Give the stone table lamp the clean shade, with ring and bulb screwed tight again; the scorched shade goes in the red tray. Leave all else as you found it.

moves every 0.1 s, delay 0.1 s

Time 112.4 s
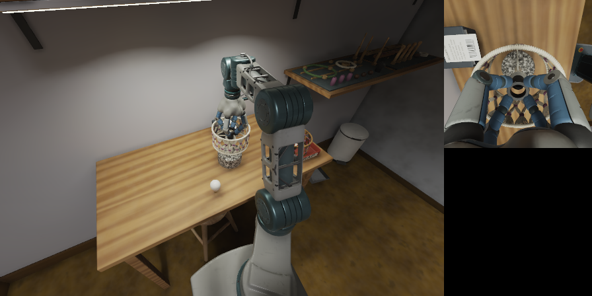C545 R510625406500600500464500407036t500473656i527500656m500527656r473500656e534555338 E482545

R500505500
R500505500
R500505500
R500505500
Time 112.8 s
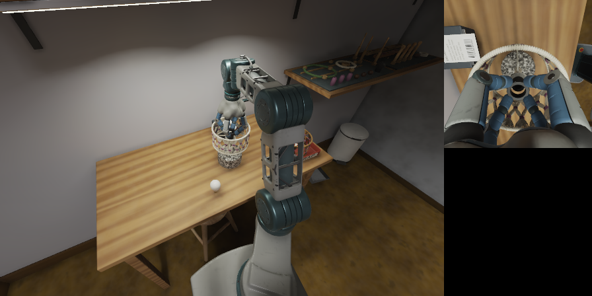C545 R510627406500600500464500407036t500473656i527500656m500527656r473500656e534555338 E482545

R500505500
R500505500
R500505500
R500504500t500519491m500467481
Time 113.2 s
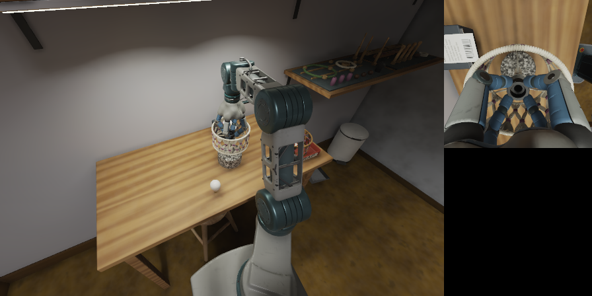C545 R510629406500600500464500407036t500473656i527500656m500527656r473500656e534555338 E482545

R500503500
R500503499
R500504499
R500505500
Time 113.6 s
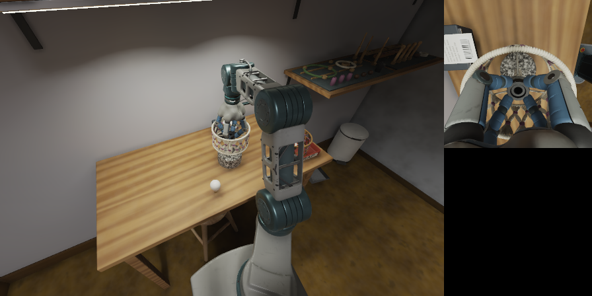C545 R510630406500600500464500407036t500473656i527500656m500527656r473500656e534555338 E482545

R500500500
hold
hold
hold
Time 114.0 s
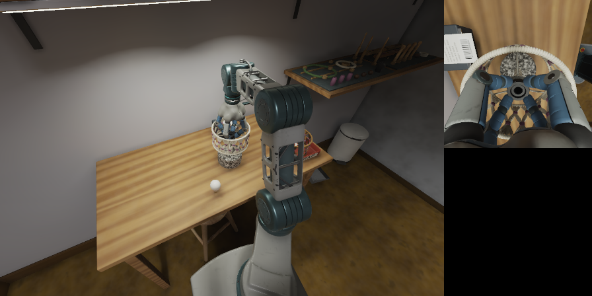C545 R510630406500600500464500407036t500473656i527500656m500527656r473500656e534556339 E482545

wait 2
R499501500500502500500
R499501500500504500500
R499502500500510500500
R500502500500518500500
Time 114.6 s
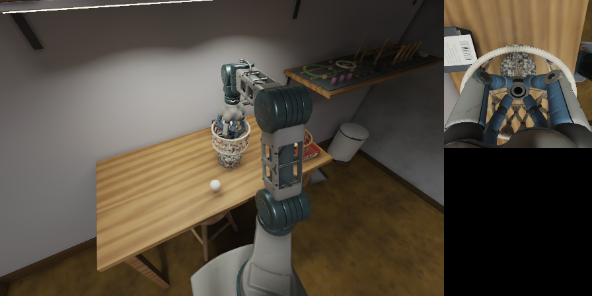C545 R510630406500600500457500410036t500473656i527500656m500527656r473500656e533555339 E482545

R500502500500533500500
R499502500500546500500
R499502500500552500500
R499502500500553499500
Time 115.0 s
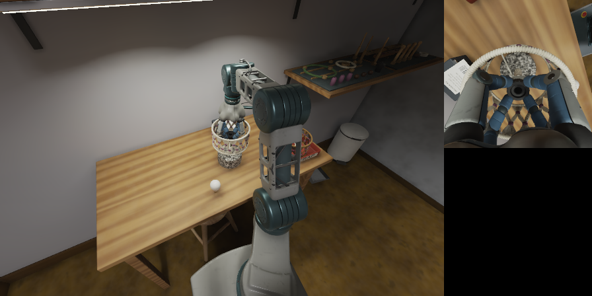C545 R510630406499600500409500457036t500473656i527500656m500527656r473500656e532555338 E482545

R499502500500554499500
R499502500500554500500
R499502500500554500500
R499502500500554500500
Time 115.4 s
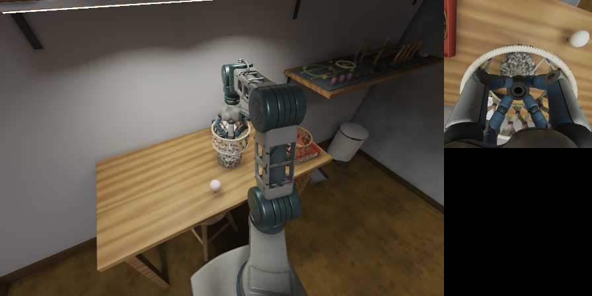C545 R510630406500600500403500524036t500473656i527500656m500527656r473500656e529554337 E482545

R499502500500554500500
R499502500500553500500
R499502500499553500500
R499502500499554500500
